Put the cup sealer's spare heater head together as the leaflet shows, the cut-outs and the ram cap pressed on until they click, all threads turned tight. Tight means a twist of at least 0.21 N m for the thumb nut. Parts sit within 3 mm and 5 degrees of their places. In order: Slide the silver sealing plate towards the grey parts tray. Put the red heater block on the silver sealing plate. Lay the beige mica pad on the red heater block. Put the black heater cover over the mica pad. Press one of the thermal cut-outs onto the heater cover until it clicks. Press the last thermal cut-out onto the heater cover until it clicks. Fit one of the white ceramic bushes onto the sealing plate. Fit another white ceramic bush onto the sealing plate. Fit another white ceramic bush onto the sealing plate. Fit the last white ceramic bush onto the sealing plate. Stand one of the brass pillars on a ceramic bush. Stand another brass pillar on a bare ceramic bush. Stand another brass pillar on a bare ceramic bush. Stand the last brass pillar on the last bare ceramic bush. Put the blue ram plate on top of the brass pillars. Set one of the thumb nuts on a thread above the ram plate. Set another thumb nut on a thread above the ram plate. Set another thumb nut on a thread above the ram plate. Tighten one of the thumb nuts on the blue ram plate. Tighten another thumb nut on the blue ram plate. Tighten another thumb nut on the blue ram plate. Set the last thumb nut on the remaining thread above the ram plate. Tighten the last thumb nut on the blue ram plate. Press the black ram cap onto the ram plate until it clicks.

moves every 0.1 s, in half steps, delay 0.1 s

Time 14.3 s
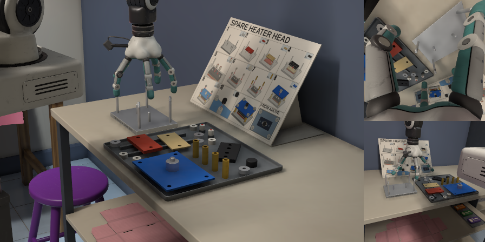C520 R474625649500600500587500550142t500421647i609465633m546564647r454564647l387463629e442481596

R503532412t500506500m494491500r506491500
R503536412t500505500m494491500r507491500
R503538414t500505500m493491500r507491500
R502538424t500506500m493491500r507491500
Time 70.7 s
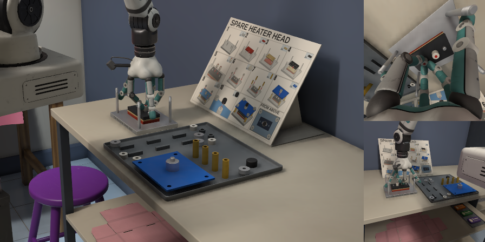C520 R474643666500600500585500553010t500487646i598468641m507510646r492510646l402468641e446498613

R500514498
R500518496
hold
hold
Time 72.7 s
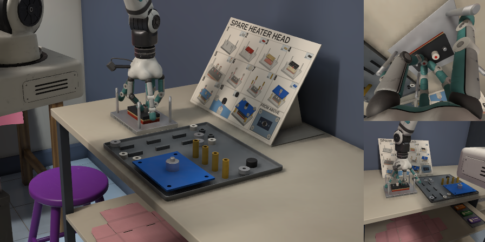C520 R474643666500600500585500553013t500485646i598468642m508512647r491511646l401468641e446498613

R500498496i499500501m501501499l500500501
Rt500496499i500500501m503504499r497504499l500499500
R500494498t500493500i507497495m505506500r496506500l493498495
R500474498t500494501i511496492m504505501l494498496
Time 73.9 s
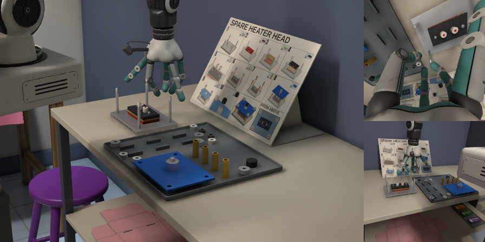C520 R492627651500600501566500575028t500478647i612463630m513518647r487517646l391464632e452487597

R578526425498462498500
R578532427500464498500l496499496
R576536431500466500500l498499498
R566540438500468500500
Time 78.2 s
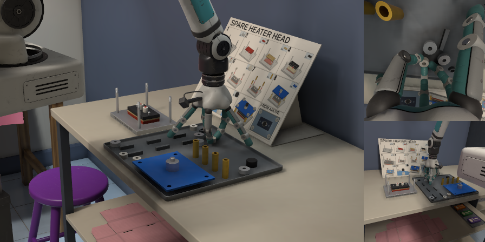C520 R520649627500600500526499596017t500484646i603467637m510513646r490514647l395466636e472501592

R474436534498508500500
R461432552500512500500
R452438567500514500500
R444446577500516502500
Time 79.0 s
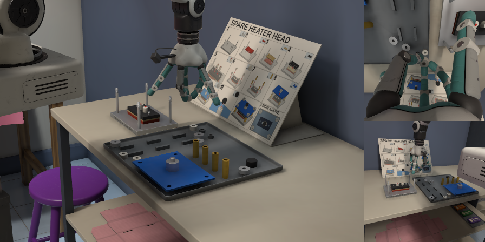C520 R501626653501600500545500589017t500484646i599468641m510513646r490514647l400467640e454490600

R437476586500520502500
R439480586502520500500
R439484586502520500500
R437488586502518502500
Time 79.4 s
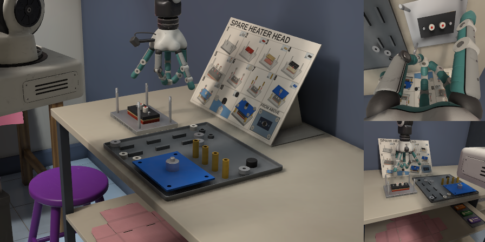C520 R487622672501600500558500581017t500484646i599468641m510513646r490514647l400467640e446492607

R441494580500516502500
R450500569500516500500
R465508550502512500500
R478512529502506500500
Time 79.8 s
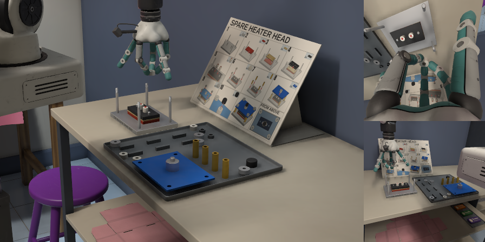C520 R475621688500600499568500574017t500484646i599468641m510513646r490514647l400467640e441498615

R491508511
hold
R500496498
hold
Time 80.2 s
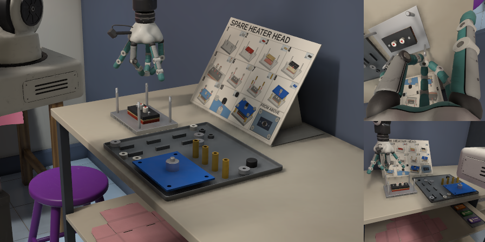C520 R473623691500600500569500573017t500484646i599468641m510513646r490514647l400467640e441499616

hold
hold
Rt500508496m495494496r505492495
hold
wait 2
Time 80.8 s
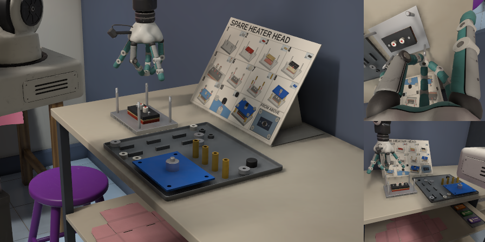C520 R473623691500600500569500573017t500483646i599468641m509513646r490513646l400467640e441499616

hold
R500514498
R500528500
R500528500
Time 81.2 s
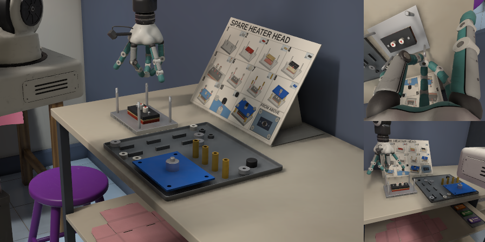C520 R473626692500600500569500573017t500483646i599468641m509513646r490513646l400467640e441501617

R500520498
R500514496
R500516496
R500524498
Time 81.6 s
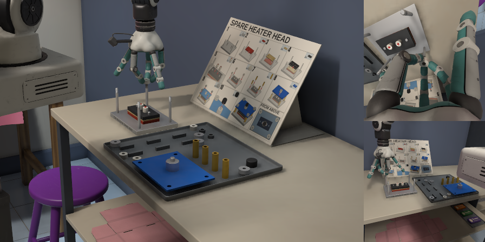C520 R473631692500600500569500573017t500483646i599468641m509513646r490513646l400467640e442503619

R500534498
R500550498
R500560498
R500558496
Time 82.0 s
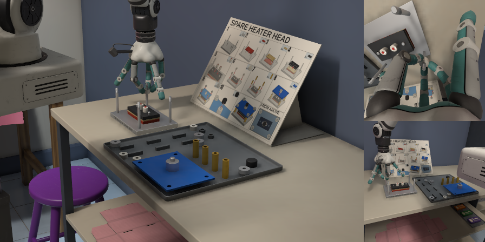C520 R473641692500600500569500573017t500483646i599468641m509513646r490513646l400467640e443510622

R500548496
R500532498
R498518498
R498508498
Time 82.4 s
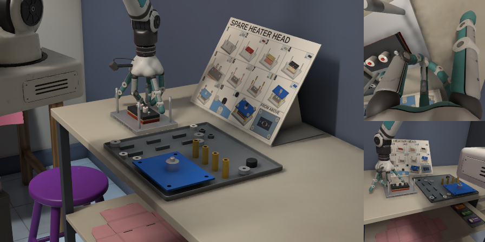C520 R473649692500600500569500573017t500483646i599468641m509513646r490513646l400467640e444515624

R500502496
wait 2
Rt500507496i501500499m497495497r504495497
Rt500502499i501500500m499498499r501498499
Rt500499500m500501500r500501500
Rm500501500
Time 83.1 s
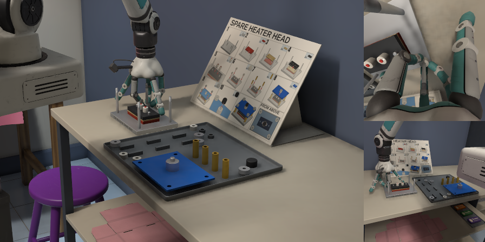C520 R473650692500600500569500573018t500483646i598469641m510514646r490513647l400467640e444515624

Rt500499500m500501500r499501500
Rt500499500i499500501m501501500
R500498498t500497500i500500501m502502500r498502500
Rt500496500m502503500r497503500
Rt500496500
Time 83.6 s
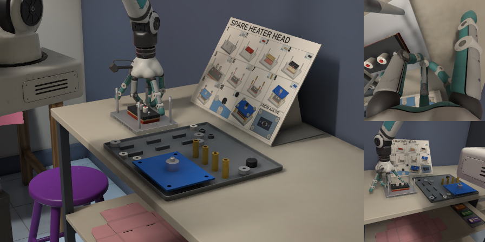C520 R473650692500600500569500573022t500480646i599468641m511516646r489515646l400467640e444515624

Rm501501500r499502500
R500494498
R500480498t500501500
R500460496t500501500i506498495l495499496
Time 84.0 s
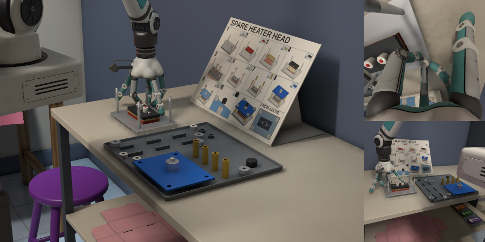C520 R473649692500600500569500573027t500477646i598469642m512517646r487517646l400467640e444514624

R502440494500502500500i505498496l493498495
R506426492500506500500i510496492m501501500l490497492
R513420483500510500500i509497493l492497493
R519422475500514500500l494498494
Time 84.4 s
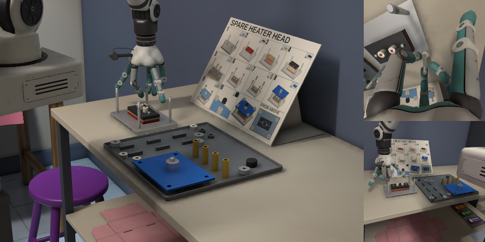C520 R474636691501600500571500571027t500478646i602467639m513517646r487517646l393465634e443504619

R524438469500518500500i510497491l496499496
R526458466500520500500i508497493
R520478473500518502500
R513488481500512502500
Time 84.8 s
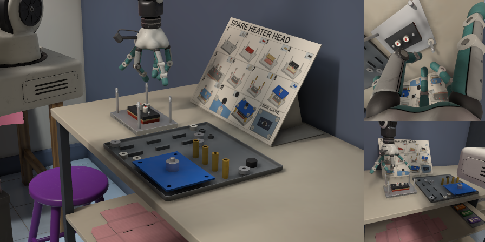C520 R479625685501600500579499561028t500478646i610464632m513518646r487517646l388464630e444497613

R507494490500506500500
R502496494i501500499
hold
hold
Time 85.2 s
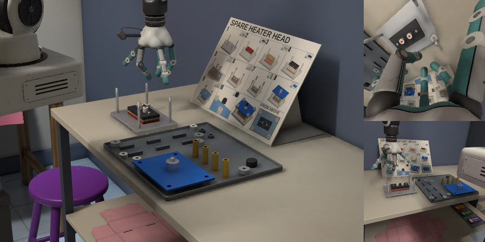C520 R480624683500600500582500557028t500478646i612463630m513518646r487517646l388464629e445496612

R511490485500506500500t500501500m499499500r501499500
R522484471500514500500t500504500m498497500r503497500
R537488452500522500500
R547496441500526500500t500504500m497496500r503496500
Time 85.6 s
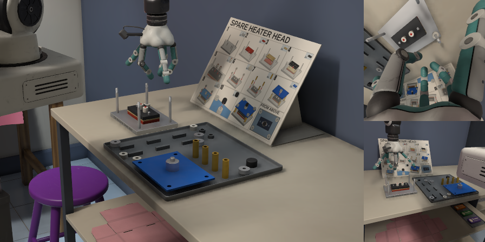C520 R484622679500600500586500552024t500481646i611464631m512516646r489516647l388464629e446494609

R554502433500530500500t500504500m497496500
R558508428500534500500t500502499m499498499r501498499
R558518426500534500500t500509496i499500501m495494496r505493496l503501503
R558526428500534500500t500501500i502499498m500499500r500499500l499500500
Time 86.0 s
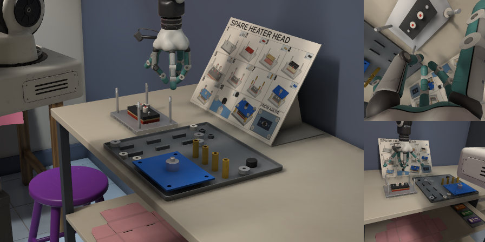C520 R496624665500600500595500530015t500485646i611464631m509513646r491513646l388464629e453492603

R554538433500532500500t500504498i500500499m497497498r502497498l502500502
R548550439500528500500t500506497i497501502m496494497r504495497l506502505
R532560458498518498500t500497501i501500499m501502501r499502501l499499499
R517560479500510498500t500499500i503499497m500500501r501500500l499500499
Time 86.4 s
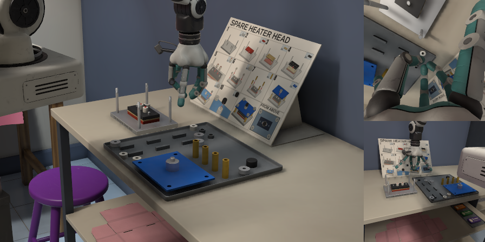C520 R507633653499600500600500509004t500492643i607465634m507508644r493508644l391465633e461497601

R504550492t500494504i503499497m502504503r498504503l496499496
R500534496i504499496
R500516498i506498494
hold
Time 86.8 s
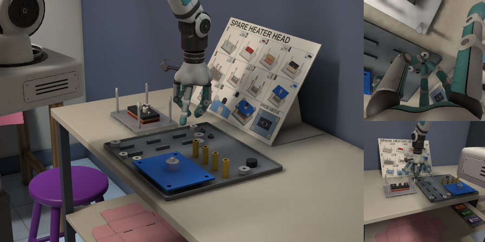C520 R508643651500600500600500506013t500486646i607465634m509512646r492511646l388464630e464502603

hold
Ri504499496
hold
Ri504499496
Ri504499496
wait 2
R500510498
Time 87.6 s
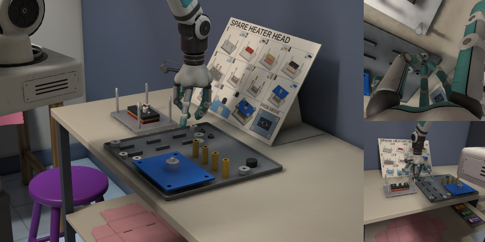C520 R508643651500600500600500506013t500485647i610465632m509512647r491511647l387464629e464502603

R500522498
R500522498
R502516500500500500500
R500512498
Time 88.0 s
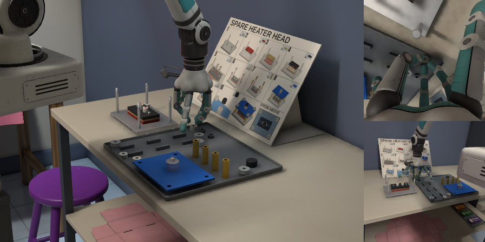C520 R509648652500600500600500506013t500485647i610465632m509512647r491511647l387464629e465505605

R498512496
R495506488
R493500480
R490500475
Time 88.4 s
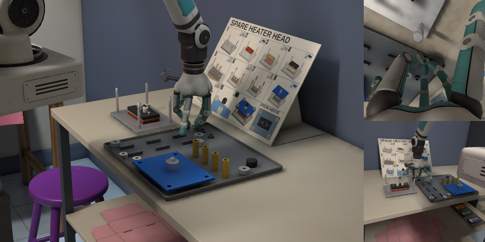C520 R508649650500600500600500506014t500485647i610465632m510512647r491512647l387464629e465505605

R491500477m499500500
R491500479
R493500482
R497500488m498500500
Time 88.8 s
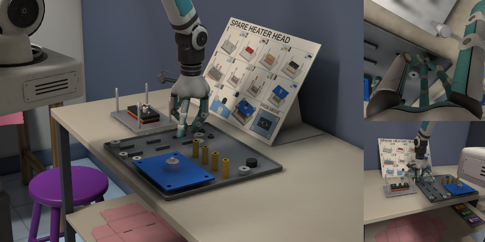C520 R506649646500600500600500506014t500485647i610465632m510512647r491512647l387464629e465503603

R500498494
R500494496
R500492498
R500492498
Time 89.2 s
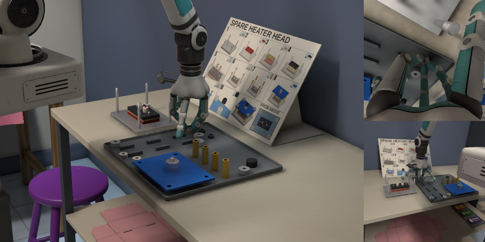C520 R506649645500600500600500506013t500485647i610465632m508512647r491512647l387464629e465503603

hold
Rm501500500
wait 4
Rt500497500m502502500r498503500
Rt500493500m504505500r496506500
R500502500t500493500m504506500r496506500
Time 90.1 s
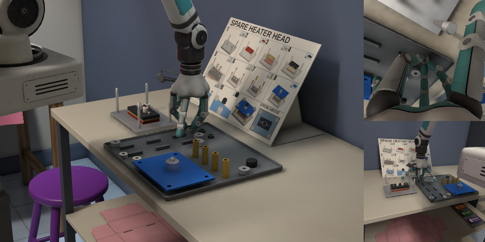C520 R506648645500600500600500506016t500484647i610465632m510513647r491513646l387464629e465502603

R500506500m503504500
R500512498
R500514498
R500510498
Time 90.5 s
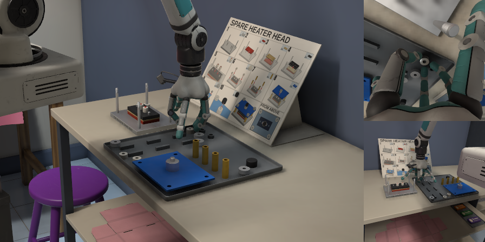C520 R506651646500600500600500506028t500478647i610465632m513517647r487518647l387464629e466504604

hold
hold
R500498496
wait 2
Rt500504500i503499497m498497500r502497500
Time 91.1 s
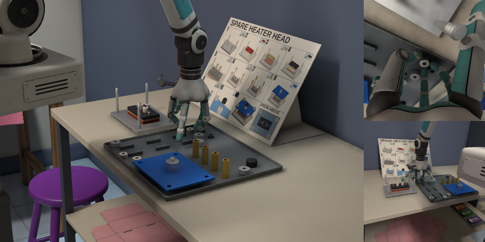C520 R506652646500600500600500506028t500478647i610465632m513517647r487518647l387464629e466505604

Rt500505500m497496500r503496500
Rt500506500m497496500r503496500
Rt500506500m496496500r503496500
Rt500505500m496496500r503495500
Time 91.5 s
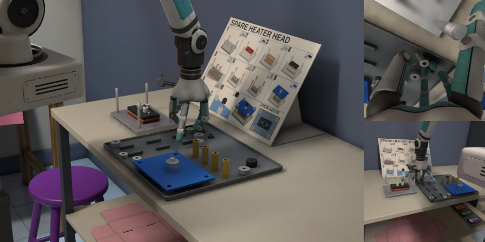C520 R506652646500600500600500506019t500483647i610465632m510514647r490514647l387464629e466505604

Rt500503498m498498498r502497498l500500501
Rt500506496i500500499m496495496r504495496l502501502
Ri497501503m497495496l506502505
R500494498t500509495i495501504m496494496r505494496l506502505
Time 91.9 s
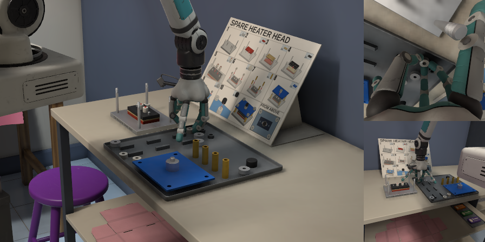C520 R506652646500600500600500506017t500484647i608465634m510513647r490513647l389464631e466505604

R500484498t500509495i495501504m495493496r505494496l506502505
R496470498i495501504l506502505
R490456501500502500500t500509495i495502503r505493496l506502505
R474442504500504500500l506502504
